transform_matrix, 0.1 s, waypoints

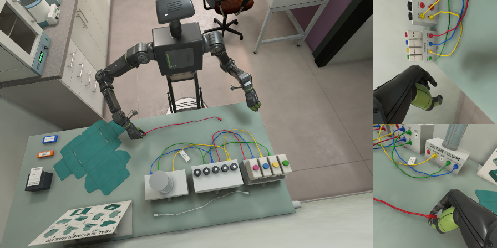R 409 -333 52, -17 32 -93, 97 23 -10, 3, tips 13 31 124, 17 52 126, 7 45 62, -10 43 56, -22 42 51. L 371 461 127, 23 67 -71, -94 33 1, 14, tips 15 -26 125, 15 -68 126, 6 -43 74, -10 -40 66, -21 -39 60. Base. Camera 904 -14 1175, -42 -1 -91, 13 99 -7
right matrix: -0.184 0.968 -0.172 0.409 0.917 0.232 0.323 -0.333 0.352 -0.099 -0.931 0.052; gripper: 0.003; thumb: 0.013 0.031 0.124; index: 0.017 0.052 0.126; middle: 0.007 0.045 0.062; ring: -0.010 0.043 0.056; little: -0.022 0.042 0.051
left matrix: -0.246 -0.943 0.226 0.371 -0.667 0.334 0.666 0.461 -0.703 0.013 -0.711 0.127; gripper: 0.014; thumb: 0.015 -0.026 0.125; index: 0.015 -0.068 0.126; middle: 0.006 -0.043 0.074; ring: -0.010 -0.040 0.066; little: -0.021 -0.039 0.060
base: 0.000 0.000 0.000

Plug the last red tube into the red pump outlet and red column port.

right matrix: -0.173 0.968 -0.181 0.410 0.923 0.223 0.314 -0.345 0.344 -0.113 -0.932 0.025; gripper: 0.000; thumb: 0.020 0.060 0.113; index: 0.022 0.023 0.111; middle: 0.007 0.045 0.063; ring: -0.010 0.044 0.055
left matrix: -0.247 -0.943 0.225 0.371 -0.668 0.334 0.665 0.461 -0.702 0.014 -0.712 0.127; thumb: 0.016 -0.026 0.124; index: 0.015 -0.067 0.126; middle: 0.006 -0.044 0.074; ring: -0.010 -0.041 0.064
base: -0.001 0.000 0.000
